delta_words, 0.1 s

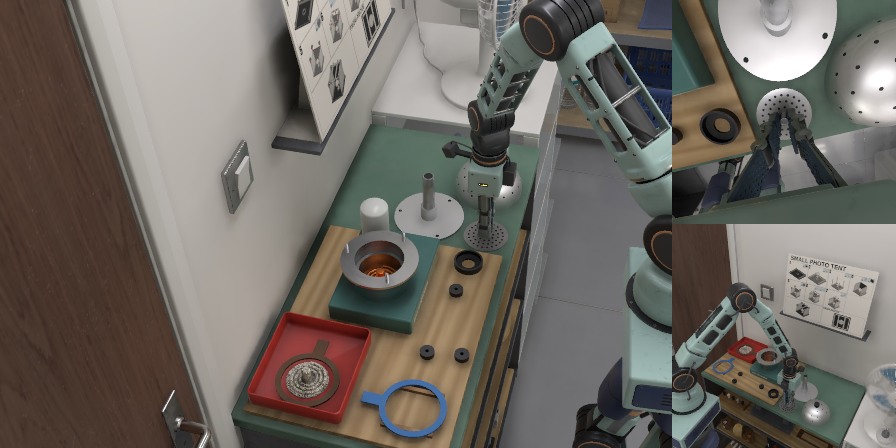R 193 1306 1302, 0 100 0, 32 0 95, 13. Base. Camera 2188, -6 70 71, 100 8 0

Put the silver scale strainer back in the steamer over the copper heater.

R left 1 up 13 near 1 close 13
